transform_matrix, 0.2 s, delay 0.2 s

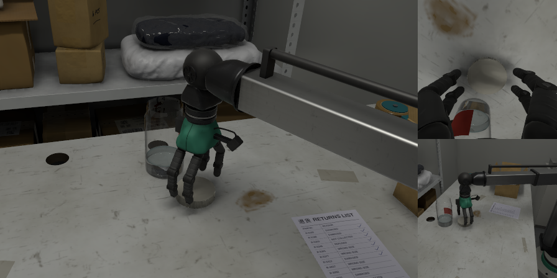R 499 -848 791, 0 0 -100, 77 64 0, 93, tips 18 -55 147, 18 54 146, -18 54 146, -18 -54 146. Camera 728 -228 1299, -32 -79 -52, -94 34 6
matrix: -0.636 0.772 0.003 0.499 0.772 0.636 0.003 -0.848 0.000 0.004 -1.000 0.791; gripper: 0.093; thumb: 0.018 -0.055 0.147; index: 0.018 0.054 0.146; middle: -0.018 0.054 0.146; ring: -0.018 -0.054 0.146

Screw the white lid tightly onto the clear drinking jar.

matrix: -0.636 0.772 0.004 0.499 0.772 0.636 0.003 -0.849 0.000 0.005 -1.000 0.769; gripper: 0.094; thumb: 0.018 -0.055 0.146; index: 0.018 0.055 0.146; middle: -0.018 0.055 0.146; ring: -0.018 -0.055 0.146
